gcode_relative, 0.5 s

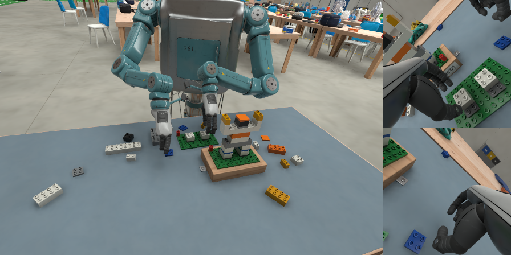R 578 -61 60, 1 -1 -100, 97 24 1, 17, tips 17 25 107, 17 69 107, 6 44 74. L 425 80 62, 0 0 -100, -93 -36 0, 41, tips 15 -19 124, 23 -74 125, 6 -74 125. Base. Camera 1096 63 524, -82 -6 -57, -11 99 6

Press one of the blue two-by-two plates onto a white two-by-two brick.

T1 G91 G1 X-31.7 Y1.1 Z-26.8 A0.2 B0.1 C3.7 S16.8
T2 G91 G1 X-11.2 Y101.1 Z28.5 A0.2 B-0.2 C2.1 S40.4
T2 M100 (middle) 1.0 -0.6 -0.2
